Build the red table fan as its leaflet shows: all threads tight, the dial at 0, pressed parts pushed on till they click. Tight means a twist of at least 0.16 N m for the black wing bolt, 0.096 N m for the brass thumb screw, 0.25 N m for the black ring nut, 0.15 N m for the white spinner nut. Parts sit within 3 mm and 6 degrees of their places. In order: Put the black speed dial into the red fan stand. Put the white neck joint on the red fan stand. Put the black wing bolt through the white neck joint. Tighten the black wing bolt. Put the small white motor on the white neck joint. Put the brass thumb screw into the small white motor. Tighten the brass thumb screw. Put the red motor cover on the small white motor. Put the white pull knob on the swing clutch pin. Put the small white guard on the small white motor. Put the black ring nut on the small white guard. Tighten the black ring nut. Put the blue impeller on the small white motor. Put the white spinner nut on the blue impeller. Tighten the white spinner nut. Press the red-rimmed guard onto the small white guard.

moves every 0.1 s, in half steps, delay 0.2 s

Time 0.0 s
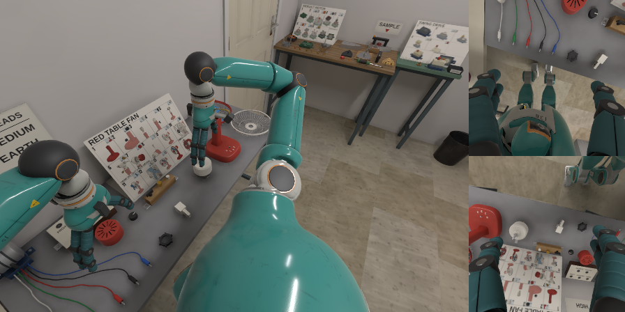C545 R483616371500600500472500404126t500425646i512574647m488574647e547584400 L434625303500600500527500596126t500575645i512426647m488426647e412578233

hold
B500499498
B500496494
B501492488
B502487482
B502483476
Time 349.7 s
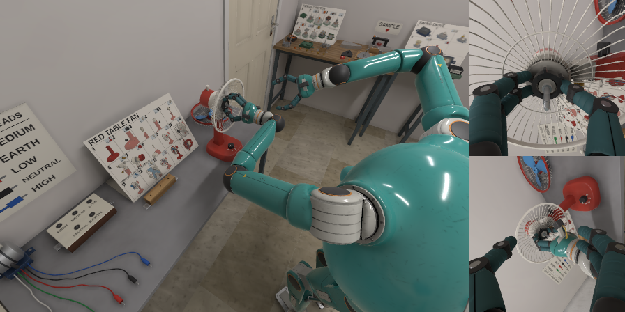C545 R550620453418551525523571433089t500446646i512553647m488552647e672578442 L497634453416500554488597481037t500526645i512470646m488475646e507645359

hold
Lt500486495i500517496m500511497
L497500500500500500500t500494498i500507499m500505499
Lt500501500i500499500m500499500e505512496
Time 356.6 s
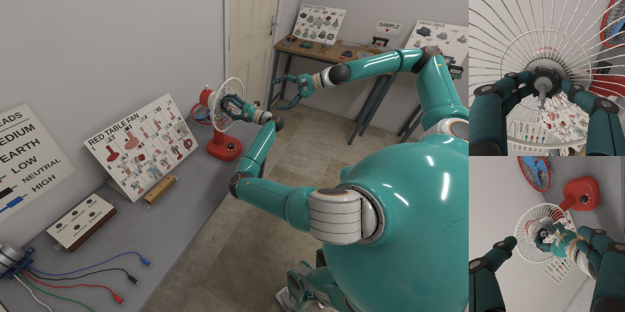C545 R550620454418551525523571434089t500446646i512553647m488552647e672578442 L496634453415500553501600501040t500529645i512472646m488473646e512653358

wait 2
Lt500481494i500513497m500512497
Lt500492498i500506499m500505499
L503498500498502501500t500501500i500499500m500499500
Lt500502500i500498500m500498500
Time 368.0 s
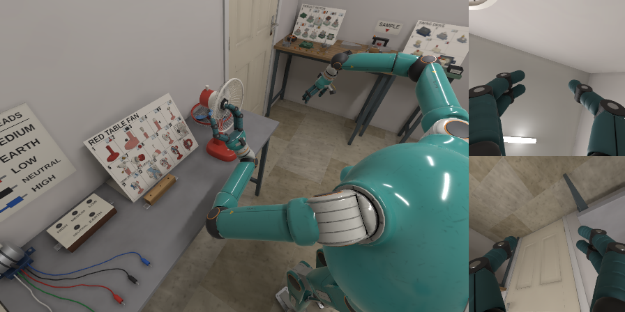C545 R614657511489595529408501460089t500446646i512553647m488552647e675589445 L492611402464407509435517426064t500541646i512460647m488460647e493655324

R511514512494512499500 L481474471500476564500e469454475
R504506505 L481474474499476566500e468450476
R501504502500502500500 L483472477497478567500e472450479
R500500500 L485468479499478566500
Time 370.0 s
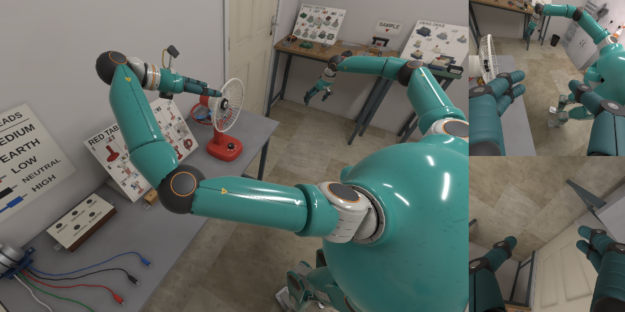C545 R618662515494597524403500475089t500446646i512553647m488552647e671592446 L486580388572555542561479424064t500541646i512460647m488460647e481584311

L514470519487498569500
L517466523492502570500
L517466527494504569500e529444526
L518472531497506570500e532438514
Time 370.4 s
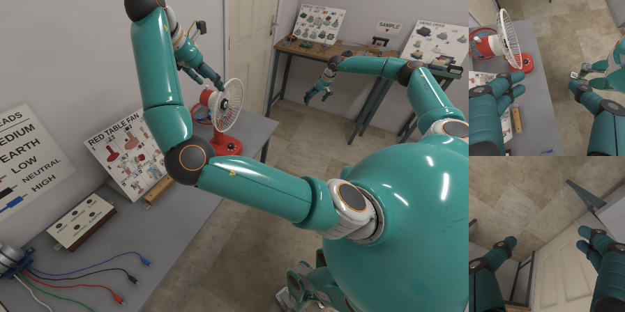C545 R618662515494597524403500475089t500446646i512553647m488552647e671592446 L488574392533587536568505426064t500541646i512460647m488460647e485572319

L521472532499508570500e534440505
L522476536499508570500e531454515
L524474539499510570500
L525478544501510569500
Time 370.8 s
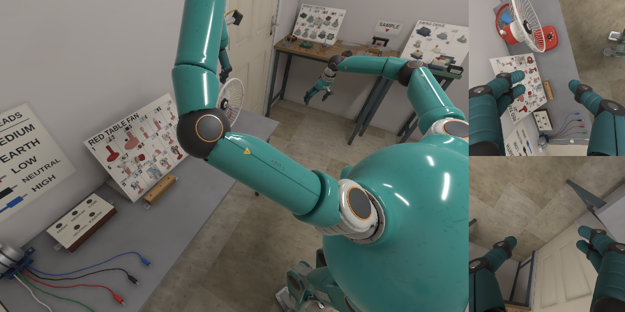C545 R618662515494597524403500475089t500446646i512553647m488552647e671592446 L491567398485593534553537423064t500541646i512460647m488460647e493560322

L526478548504512569500
L527478554504512569500
L531480559505512568500
L534480570507512567500
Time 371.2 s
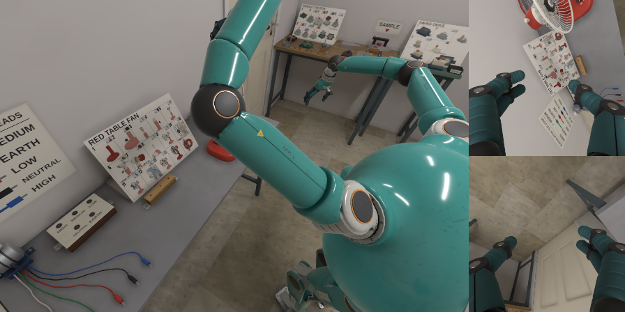C545 R618662515494597524403500475089t500446646i512553647m488552647e671592446 L496562409443572539520558421064t500541646i512460647m488460647e498555330

L535482578510510564500
L537484584511510559500
L538486586510508555500
L536490580510506545500
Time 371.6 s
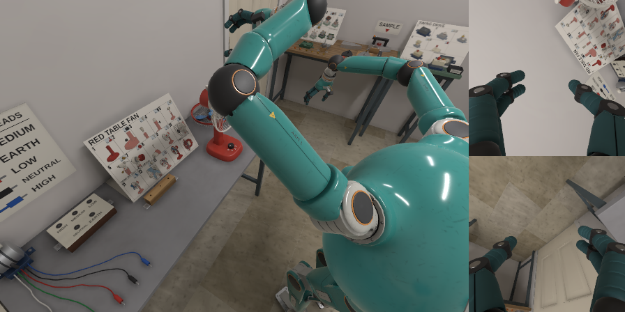C545 R618662515494597524403500475089t500446646i512553647m488552647e671592446 L503557425419534548482564425064t500541646i512460647m488460647e506553341

L532494571510506535500
L520496550508504524500
L511496529505502514500
L507498512502500506500
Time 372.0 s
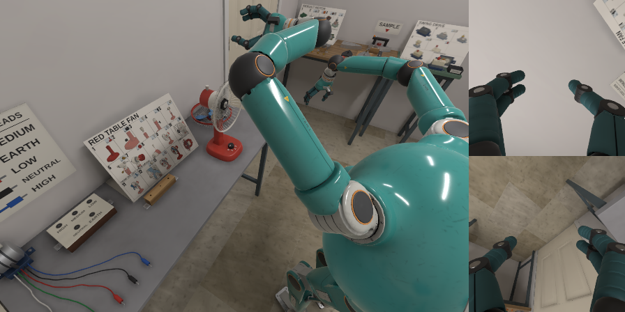C545 R618662515494597524403500475089t500446646i512553647m488552647e671592446 L511554443415503553459560431064t500541646i512460647m488460647e514553353

L502500503
hold
hold
hold
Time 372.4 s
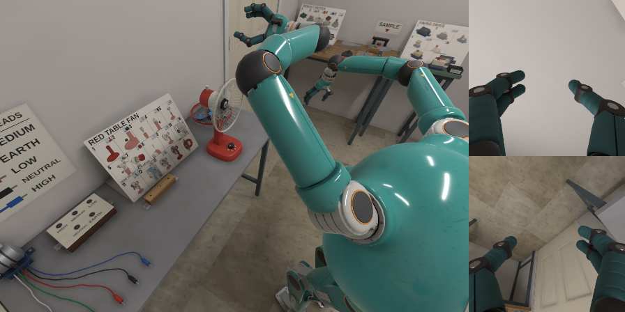C545 R618662515494597524403500475089t500446646i512553647m488552647e671592446 L511554444415501553457559432064t500541646i512460647m488460647e515554354

B501500501
B506502508
B516504521
B527507535
B538511548
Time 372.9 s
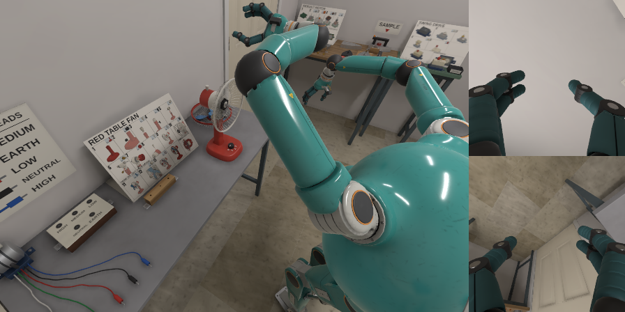C545 R611661517493597524404500472089t500446646i512553647m488552647e666592450 L507553442414500551459559431064t500541646i512460647m488460647e512554354

B545514559
B550515566
B553516570
B553517571
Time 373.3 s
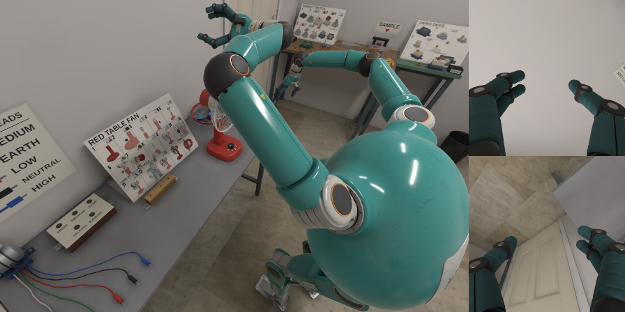C545 R563662526489597522410500456089t500446646i512553647m488552647e628592469 L472554436406501535472559424064t500541646i512460647m488460647e494554348

B551516568
B546514561
B539512552
B531509540
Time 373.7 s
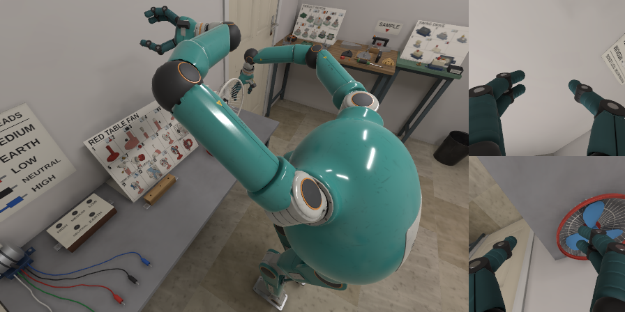C545 R503662526485597519421500438089t500446646i512553647m488552647e580592484 L433554419401501515488559420064t500541646i512460647m488460647e473554337

B520506527
B509502512
hold
hold
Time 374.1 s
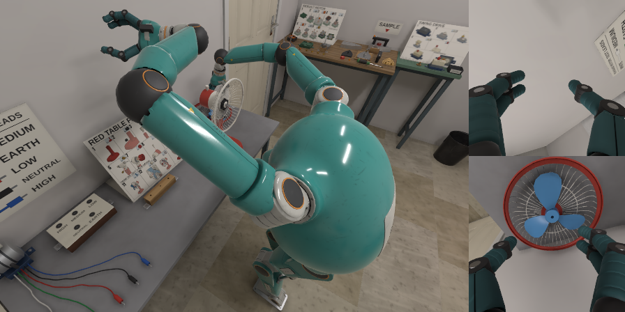C545 R478662522484597518427500432089t500446646i512553647m488552647e558592487 L418554409400501506496559420064t500541646i512460647m488460647e465554331

hold
L494502499500500500500
hold
L500500500
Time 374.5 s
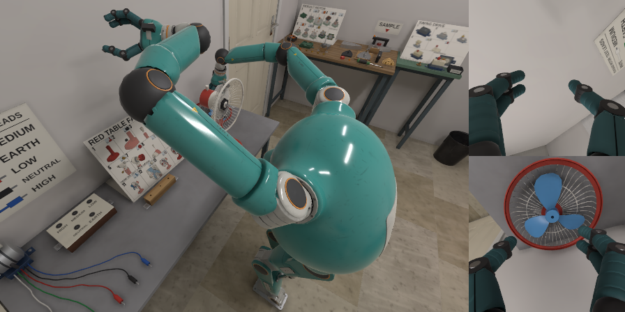C545 R480662522483597518427500432089t500446646i512553647m488552647e559592487 L419554409400501506495559420064t500541646i512460647m488460647e466554332

hold
hold
hold
R493542500t500505500i500498500m500498500
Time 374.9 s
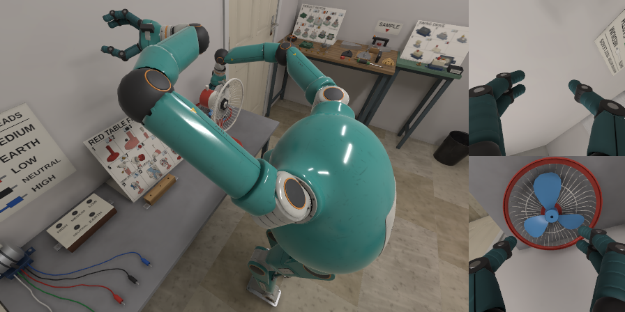C545 R480662522483597518427500432089t500446646i512553647m488552647e559592487 L419554409400500506495559420064t500541646i512460647m488460647e465554332

R488580501t500513500i500490500m500490500
R490576500500498500500t500513500i500489500m500489500
R493544500501498502500i500489500m500489500
R496520501i500496500m500495500
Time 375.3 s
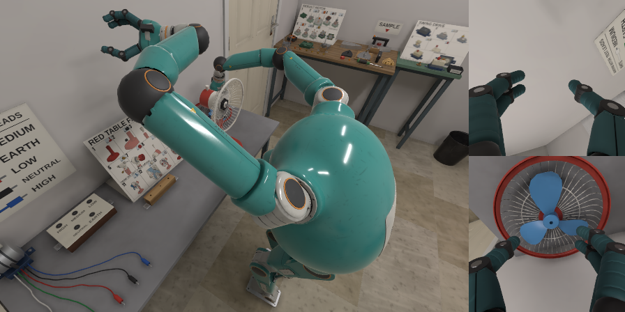C545 R478674522483597518427500431072t500456646i512546647m488545647e556598487 L419554409400501507495559420064t500541646i512460647m488460647e465554332

Rt500502500i500495500m500495500
R500502500t500498500i500494500m500494500
Rt500507499i500487499m500488499
R500500500t500503500i500498500m500498500
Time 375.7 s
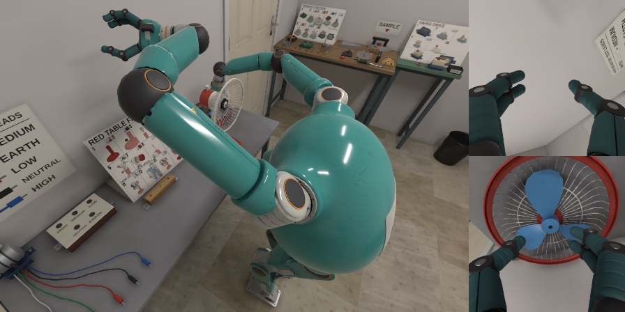C545 R477677522482597518428500431061t500459646i512537647m488537647e555600487 L419554409400500507495559420064t500541646i512460647m488460647e465554332

Rt500502500m500502500
R497504500t500502500i500502500m500502500
R488528501t500502500
R481552504
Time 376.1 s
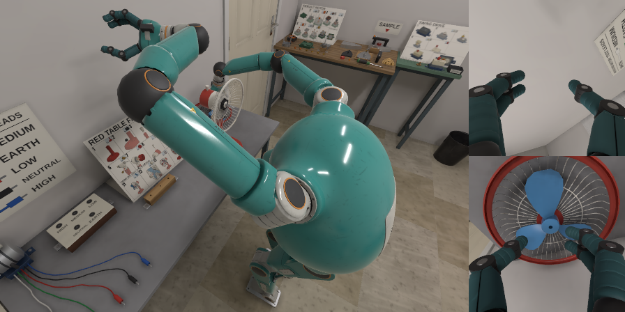C545 R477677522482597518428500431055t500463645i512535647m488535647e555600486 L419554409400500506495559420064t500541646i512460647m488460647e465554332

R483560507503500500500i500499500m500499500
R486552508
R492540509
R495530506
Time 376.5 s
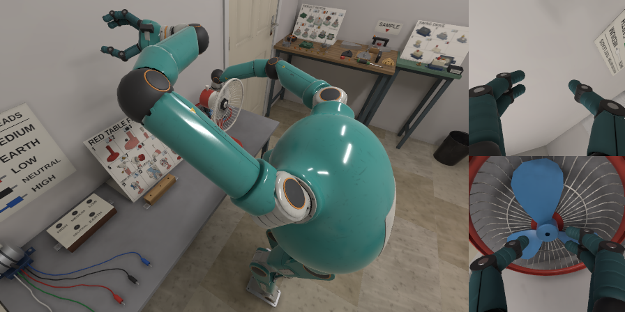C545 R474689524482597519428501431052t500465645i512534647m488535646e549608484 L419554409400500506495559420064t500541646i512460647m488460647e465554332

R497516502
hold
hold
Rt500504500i500496500m500496501
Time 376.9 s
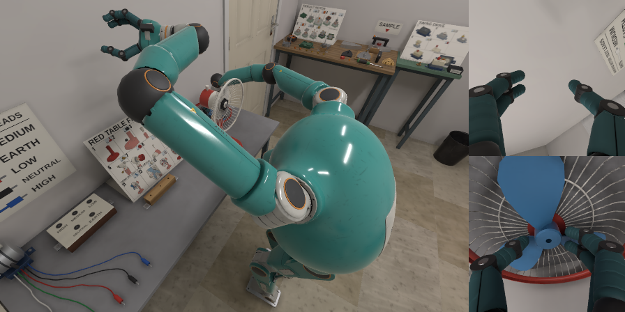C545 R472692525481596519428500431052t500465645i512534647m488534646e547611483 L419554409400500506495559420064t500541646i512460647m488460647e465554332

Rt500512500i500488500m500489501
Rt500512500i500488500m500489500
Rt500502500i500498500m500498500
Rt500507497i500495498m500494498
Rt500515494i500489496m500490497
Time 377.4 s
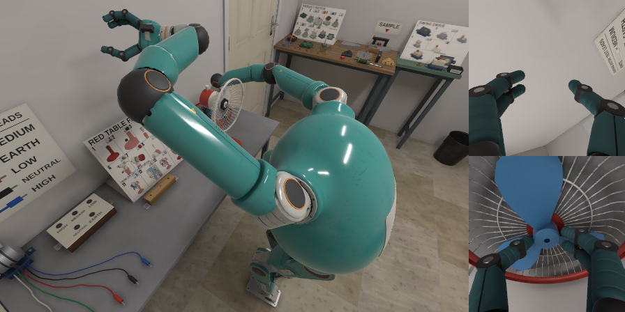C545 R472692525481596519428500431033t500474646i512525647m488526646e547612483 L419554409400500506495559420064t500541646i512460647m488460647e465554332

R502502499t500520492i500484495m500485496
R500486500t500512496i500489497m500492498
R500470500t500512497i500488497m500492498
R500448500
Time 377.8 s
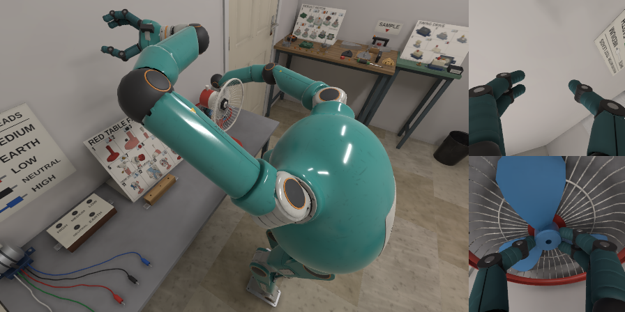C545 R473692524482596519428501431029t500477644i512524646m488523645e547611483 L419554409400500507495559420064t500541646i512460647m488460647e465554332

R500434500i500489497
R500426500
R500430500
R500456500
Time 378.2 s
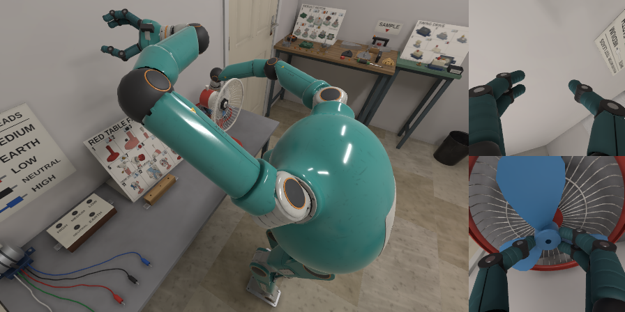C545 R473679525482596520428501431030t500477645i512524646m488523645e550603484 L419554409400500506495559420064t500541646i512460647m488460647e465554332

hold
hold
hold
hold
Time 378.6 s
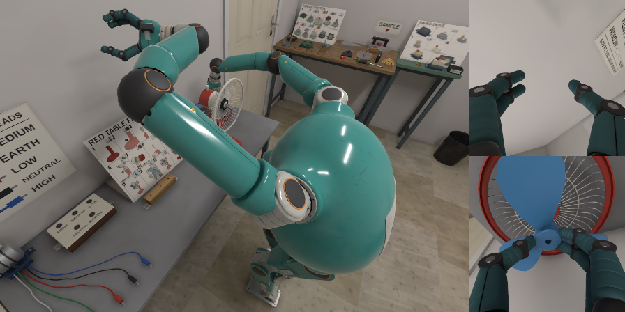C545 R473673525482596520428501431030t500477645i512524646m488523645e551600484 L419554409400500506495559420064t500541646i512460647m488460647e465554332

R500500500 B497503496
B492508489
B487514480
R502496496500498500500 B482519473
R500496497 B477524466
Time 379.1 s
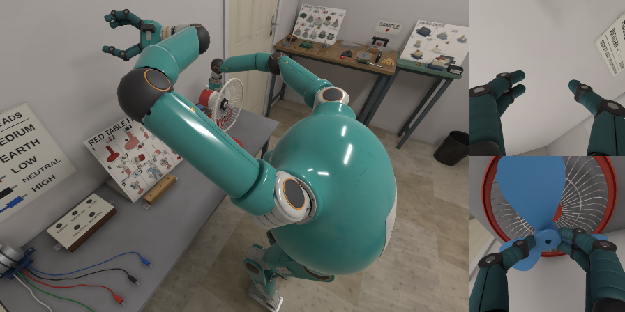C545 R477673524483597520426501433030t500477645i512524646m488523645e556601481 L421554410400501509493559420064t500541646i512460647m488460647e466554331

R499498498500500500500 B473528461
B471532456
R500498497 B469535452
B467536450
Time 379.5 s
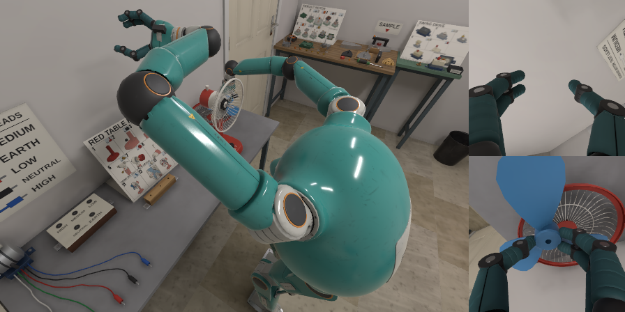C545 R499673518485597521420500441030t500477645i512524646m488523645e573601465 L431554410402500519485559421064t500541646i512460647m488460647e467554327

B467537449
B467537449
B468536450
B469533454
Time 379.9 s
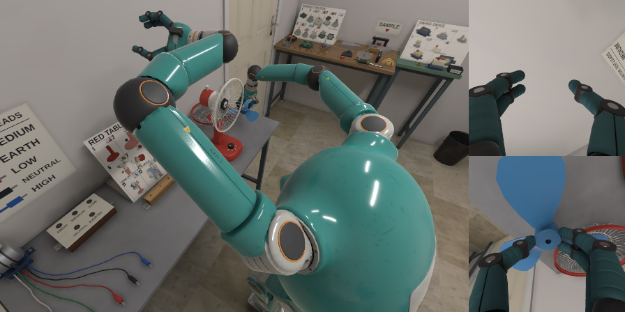C545 R529673505488596523411500454030t500477645i512524646m488523645e594601442 L445553409406500534472559424064t500541646i512460647m488460647e467554322

B472530458
B476527463
B480522468
B484517475
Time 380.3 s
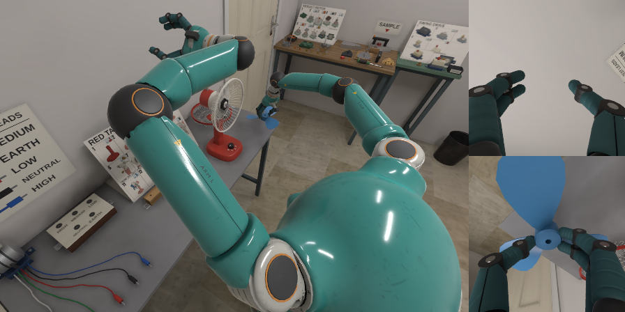C545 R553673490492596525406500467030t500477645i512524646m488523645e608601419 L457553407412500547462559429064t500541646i512460647m488460647e466554317

B488512483
B494506492
hold
hold
